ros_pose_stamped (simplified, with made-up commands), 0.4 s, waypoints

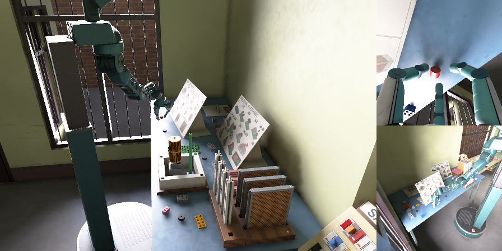R 470 401 780, -4 12 -99, -98 21 6, 49, tips 0 -33 152, 29 17 152, -28 16 152. Base. Camera -188 -1217 1565, 43 78 -44, 87 -49 -1
pose: {position: {x: 0.4705, y: 0.4009, z: 0.7800}, orientation: {x: -0.625, y: 0.778, z: 0.057, w: 0.022}}
gripper: {position: 0.0494}
thumb: {thumb_x: 0.0000, thumb_y: -0.0330, thumb_z: 0.1523}
index: {index_x: 0.0286, index_y: 0.0165, index_z: 0.1522}
middle: {middle_x: -0.0285, middle_y: 0.0164, middle_z: 0.1524}
base: {forward: 0.0000, left: 0.0000, turn_left: 0.000}

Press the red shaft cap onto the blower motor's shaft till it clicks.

pose: {position: {x: 0.4714, y: 0.3995, z: 0.7926}, orientation: {x: -0.625, y: 0.778, z: 0.057, w: 0.022}}
gripper: {position: 0.0492}
index: {index_x: 0.0287, index_y: 0.0167, index_z: 0.1522}
middle: {middle_x: -0.0282, middle_y: 0.0170, middle_z: 0.1523}
